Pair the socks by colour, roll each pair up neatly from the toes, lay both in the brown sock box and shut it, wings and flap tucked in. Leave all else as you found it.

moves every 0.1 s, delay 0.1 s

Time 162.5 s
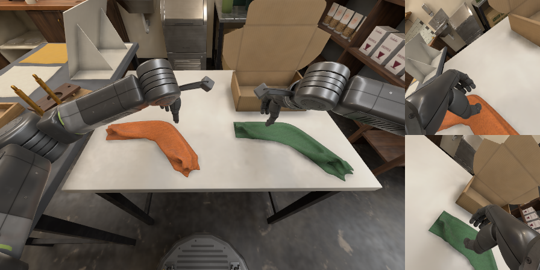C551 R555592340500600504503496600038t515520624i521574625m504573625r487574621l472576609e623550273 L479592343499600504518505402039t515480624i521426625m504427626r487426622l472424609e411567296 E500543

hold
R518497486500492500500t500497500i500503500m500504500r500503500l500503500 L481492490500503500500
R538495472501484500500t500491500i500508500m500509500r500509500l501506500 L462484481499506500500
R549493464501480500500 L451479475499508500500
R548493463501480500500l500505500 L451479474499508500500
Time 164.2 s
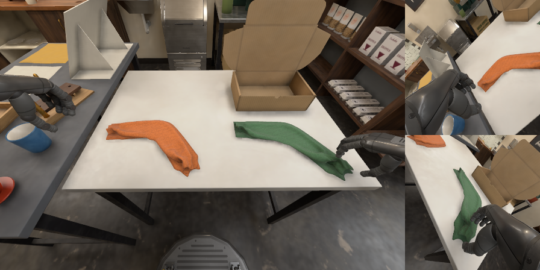C551 R611600302497600505446494584055t515511624i521581625m504582625r487582621l472585609e637551205 L413565311500600501480501402039t515480624i521426625m504427626r487426622l473424609e365549230 E500543

hold
L501500502500500500500
hold
hold
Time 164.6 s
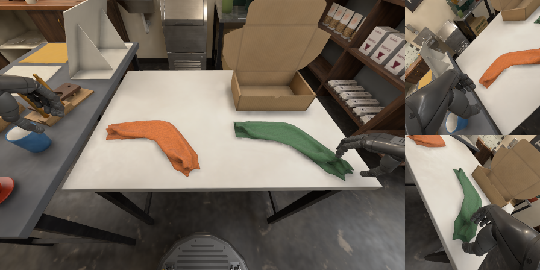C551 R611600302497600505446494584055t515511624i521581625m504582625r487582621l472585609e637551204 L412565311500600500479500402039t515480624i521426625m504427626r487426622l473424609e365549229 E500543

L499500500
hold
R500500501
R500500502
hold
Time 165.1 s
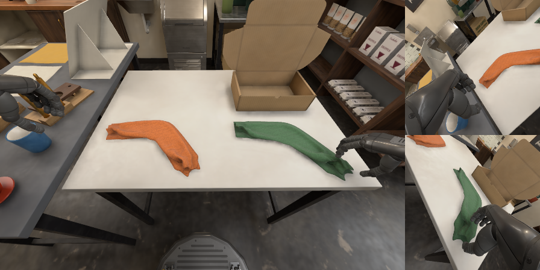C551 R611601302497600505446494584055t515511624i521581625m504582625r487582621l472585609e637551205 L412565311500600500479500402039t515480624i521426625m504427626r487426622l473424609e365549229 E500543

hold
hold
R492508511
R486516521
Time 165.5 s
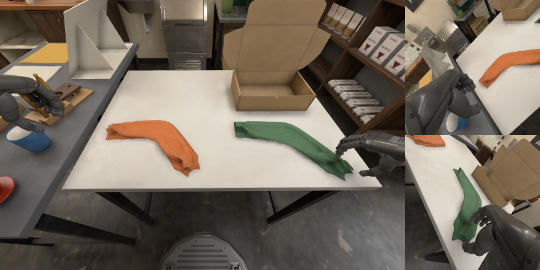C551 R611601303497600505447494584055t515511624i521581625m504582625r487582621l472585609e638551206 L412565311500600500479500402039t515480624i521426625m504427626r487426622l473424609e365549229 E500543

R487521521
R493520513t500504500i500497500m500497500r500497500l500497500
R497512505501500500500t500506500i500495500m500495500r500495500l500495500
R498504502l500495500
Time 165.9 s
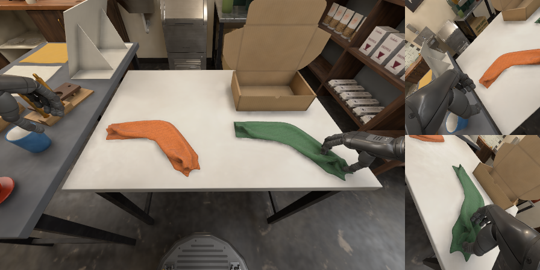C551 R606609309497600505446494584052t515513624i521580625m504580625r487581621l472583609e639551213 L412565311500600500479500402039t515480624i521426625m504427626r487426622l473424609e365549229 E500543

R499500502502500501500t500505500i500496500m500495500r500495500l500495500
R499500503t500504500i500496500m500495500r500495500l500495500
R499500503502500501500t500504500i500496500m500495500r500495500l500495500
R498501502502500501500t500504500i500496500m500495500r500495500l500495500
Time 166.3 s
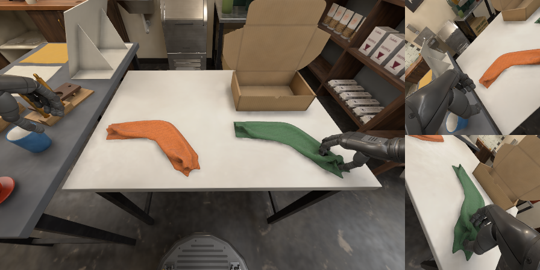C551 R606609311496600507446492584042t515518624i521575625m504574625r487575621l472576609e639551214 L412565311500600500479500402039t515480624i521426625m504427626r487426622l473424609e365549229 E500543

R498501502502500501500t500504500i500496500m500495500r500495500l500495500
R499501502502500502500t500504500m500495500r500496500l500495500
R499501503t500504500i500497500m500495500r500496500l501495500
R499501503502500501500t500504500i500497500m500495500r500496500l501495500
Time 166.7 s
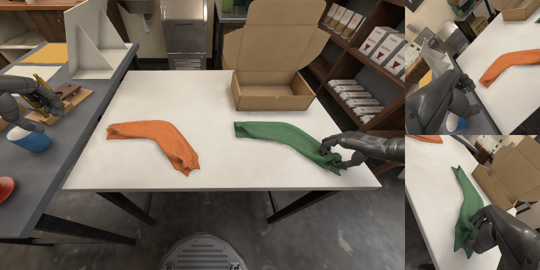C551 R605609312494599510447489584032t515521624i521570625m504567625r487569621l472569609e639551214 L412565311500600500479500402039t515480624i521426625m504427626r487426622l473424609e365549229 E500543

R498501503502500501500t500504500i500497500m500495500r500496500l500495500
R498501503502500501500t500505500i500497500m500495500r500496500l500495500
R498501503502500501500i500497500m500495500r500496500l500495500
R499501503502500501500t500505500i500497500m500495500r500496500l500495500
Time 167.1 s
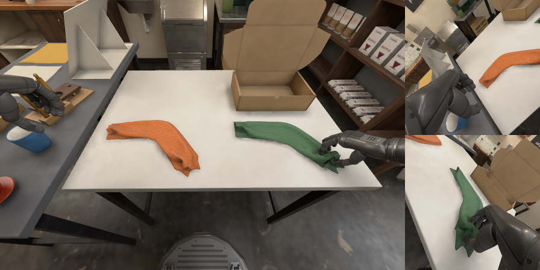C551 R604609313493599512447486584024t515525624i521567625m504562625r487564621l472564609e639551214 L412565311500600500479500402039t515480624i521426625m504427626r487426622l473424609e365549229 E500543

R499501502502500502500t500505500i500497500m500495500r500496500l500495500
R499501502t500505500i500497500m500495500r500496500l500495500
R498501502501500501500t500505500i500497500m500495500r500496500l500495500
R498501503502500501500t500504500i500496500m500494499r500496500l500495500
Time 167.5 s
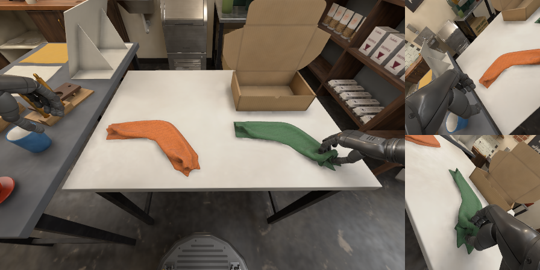C551 R604609314491599514447483583013t515531624i521563625m504556626r487559621l472557609e639551214 L412565311500600500479500402039t515480624i521426625m504427626r487426622l473424609e365549229 E500543

Rt500505500m500494499r500495500l500495500
R500499501t500505500i500496500m500494499r500495500l500495500
Rt500505500i500496500m500495500r500495500l500495500
R500498501t500506499i500496500m500494499r500495500
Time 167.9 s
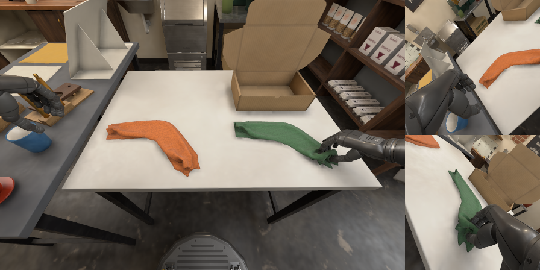C551 R603609314491598515447482583007t515534625i521559625m504552626r487553621l472552609e639551214 L412565311500600500479500402039t515480624i521426625m504427626r487426622l473424609e365549229 E500543

Rt500508499i500495500r500495500
R499497501499500500500t500503499i500495500r500496500
R498493502494500496500i500495500m500497498r500497500
R496488506488499493500i500494499
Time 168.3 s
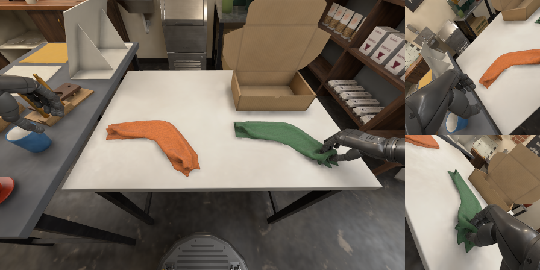C551 R603608314491599514447483583004t514534625i521555626m504551627r487548622l472549609e639551215 L412565311500600500479500402039t515480624i521426625m504427626r487426622l473424609e365549229 E500543

R493485511482500489500i500493499
R491484515479500487500i500494499
R488486519478500485500t501506499i500498499
R487490522478500485500t502518495i499493497m501494498e490495570
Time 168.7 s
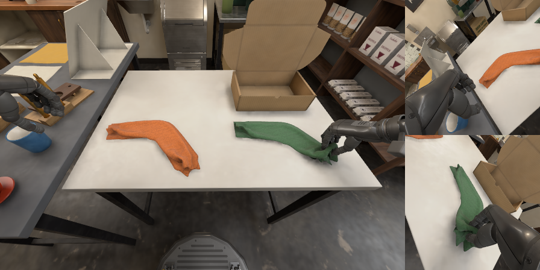C551 R601602317506599489446513583003t514532625i522551626m504550626r487547622l472549609e639552235 L412565311500600500479500402039t515480624i521426625m504427626r487426622l473424609e365549229 E500543

R486498523477500485500t504530489i498487494m501491496e483494571
R486505522477500485500t505538483i498483492m501488494
R486513518477500486500
R489515516479500486500i499485493
